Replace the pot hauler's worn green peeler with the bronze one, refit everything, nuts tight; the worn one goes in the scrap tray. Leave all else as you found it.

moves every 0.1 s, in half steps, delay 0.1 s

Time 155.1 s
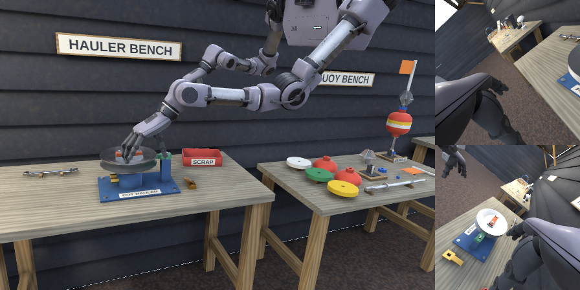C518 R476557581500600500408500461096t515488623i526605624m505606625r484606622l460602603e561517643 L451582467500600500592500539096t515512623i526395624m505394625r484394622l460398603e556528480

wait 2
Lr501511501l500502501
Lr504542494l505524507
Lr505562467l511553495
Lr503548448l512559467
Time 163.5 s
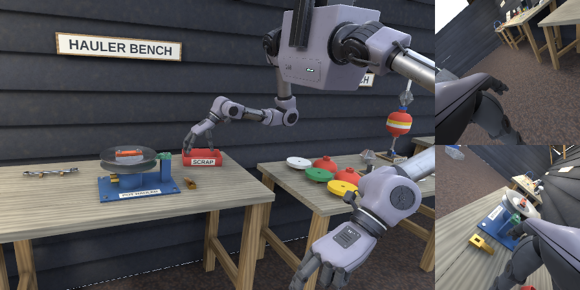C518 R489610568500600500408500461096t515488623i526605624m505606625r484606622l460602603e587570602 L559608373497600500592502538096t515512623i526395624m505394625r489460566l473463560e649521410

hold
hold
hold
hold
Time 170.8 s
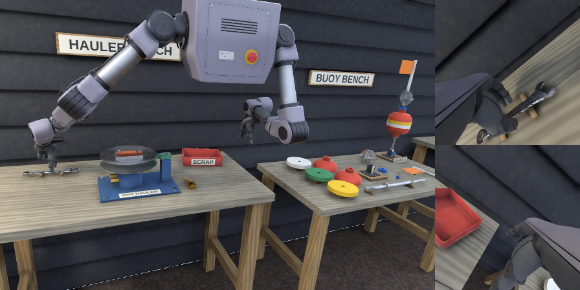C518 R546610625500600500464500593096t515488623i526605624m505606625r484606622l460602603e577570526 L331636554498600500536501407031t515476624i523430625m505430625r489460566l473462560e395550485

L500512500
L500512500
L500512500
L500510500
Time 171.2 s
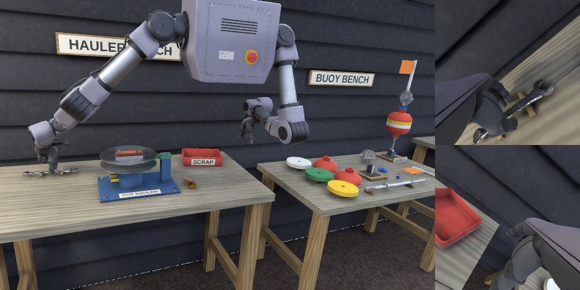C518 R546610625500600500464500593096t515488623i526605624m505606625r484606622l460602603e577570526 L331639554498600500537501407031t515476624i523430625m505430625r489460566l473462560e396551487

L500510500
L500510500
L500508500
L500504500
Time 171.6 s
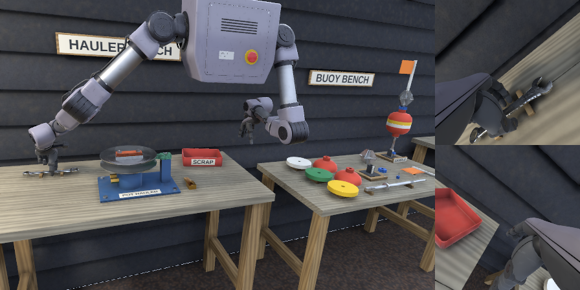C518 R546610625500600500464500593096t515488623i526605624m505606625r484606622l460602603e577570526 L331641554498600500536501407031t515476624i523430625m505430625r489460566l473462560e396552489

L500504500
L500504500
L500504500
L500504500
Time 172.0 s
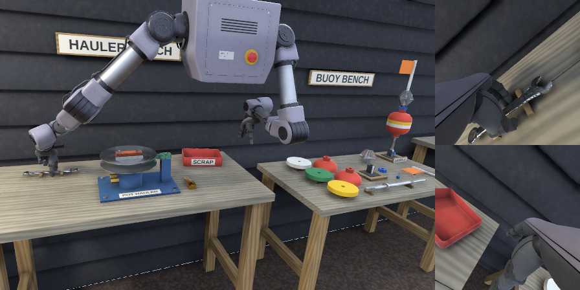C518 R546610625500600500464500593096t515488623i526605624m505606625r484606622l460602603e577570526 L331642554498600500537501407031t515476624i523430625m505430625r489460566l473462560e396553490

L500504500
L500500500
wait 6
L500496500
L500492500t500500501
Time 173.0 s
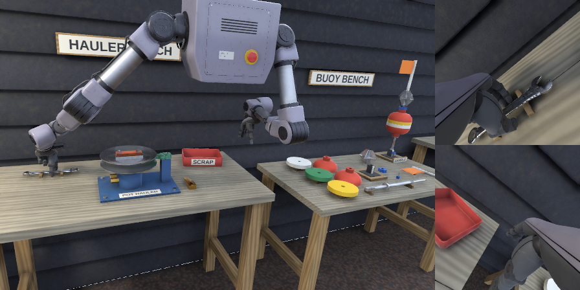C518 R546610625500600500464500593096t515488623i526605624m505606625r484606622l460602603e577570526 L331642554498600500536501407031t515476624i523430625m505430625r489460566l473462560e396553490

L499492498
L499496498
L500498500
Lt500500499
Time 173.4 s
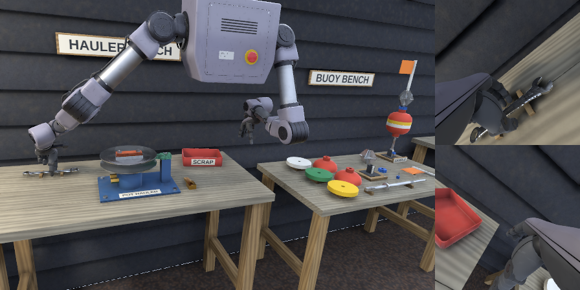C518 R546610625500600500464500593096t515488623i526605624m505606625r484606622l460602603e577570526 L331641554498600500537501407031t515477625i523430625m505430625r489460566l473462560e396552489

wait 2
Lt500498500i500502500m500501500
Lt500496500i499505500m500505500
Li499506500
Lt500496500i499506500m500505500
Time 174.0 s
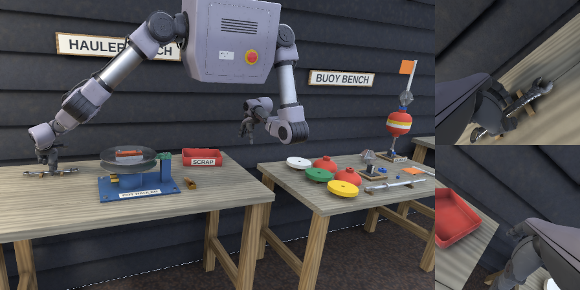C518 R546610625500600500464500593096t515488623i526605624m505606625r484606622l460602603e577570526 L331641554498600500536501407025t515474624i522433626m505433625r489460566l473462560e396552489

Lt500497500i499506500m500505500
Lt500497500i499506500m500505500
Lt500497500i500501499m500505500
Lt500499500m500505500
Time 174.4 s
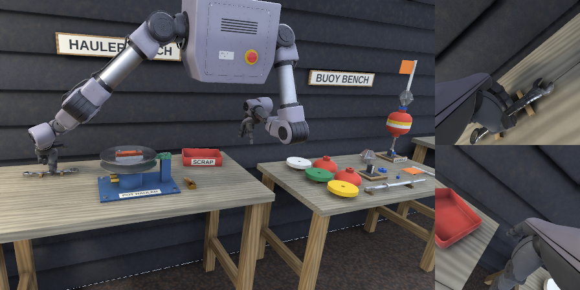C518 R546610625500600500464500593096t515488623i526605624m505606625r484606622l460602603e577570526 L331641554498600500536501407017t515471624i522439626m505438625r489460566l473462560e396552489

Lt501500500i500501500m500500499
Lt500495499i500505500m500501499r500500499l500500499
Lt500492498i499506499m500502499r500500497l500500497
Lm500503499
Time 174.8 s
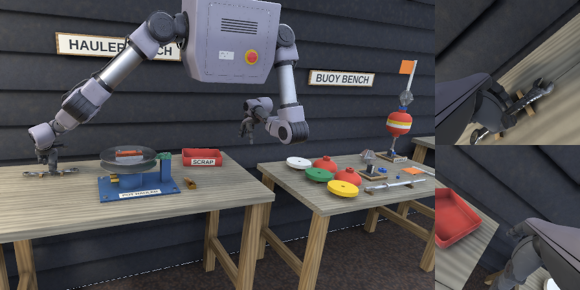C518 R546610625500600500464500593096t515488623i526605624m505606625r484606622l460602603e577570526 L331641554498600500536501407015t515470624i522440626m505440625r489460565l473462559e396552489

Lm500504499r500500497l500500498
Lr500500497l500500498
Lm500503499r500500497l500500498
Lt501490497i500506498m500504498r500500497l500500498
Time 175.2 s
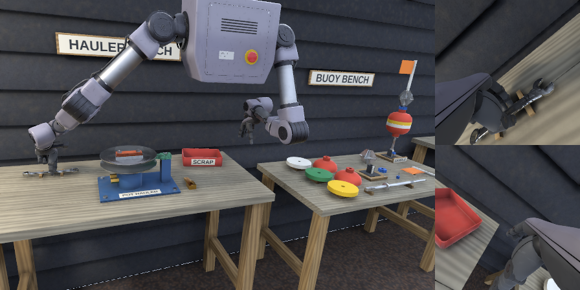C518 R546610625500600500464500593096t515488623i526605624m505606625r484606622l460602603e577570526 L331641554498600500537501407014t515470624i521441626m505441625r489460561l473462556e396552489

L500496500t502484495i499509497m500507497r500499498l500499498
L500490500t503479493i499511496m500509496r500499498l500499498
L500484500i499512496r500499498l500499498
L500478500502500499500m500509496r500499498l500499498
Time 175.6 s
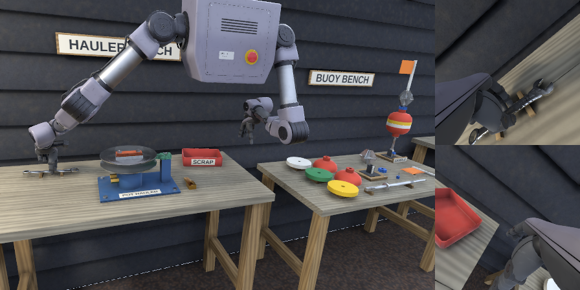C518 R546610625500600500464500593096t515488623i526605624m505606625r484606622l460602603e577570526 L331639554498600500536501407012t515469624i521441625m505441625r488459558l473461553e396552488

L505460504502502499500
L513442508502506499500r500499499l500499499
L532432520500514500500
L550430530500524500500
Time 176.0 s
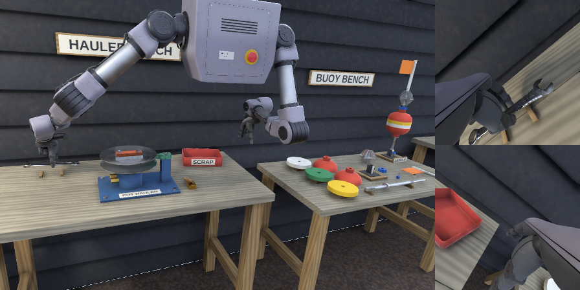C518 R546610625500600500464500593096t515488623i526605624m505606625r484606622l460602603e577570526 L333630555498600501534502406012t515469624i521441626m505442625r488458556l472460551e394547482

L563426535499530498500
L565426534501532497500
L566426536501532497500
L567424538501532497500
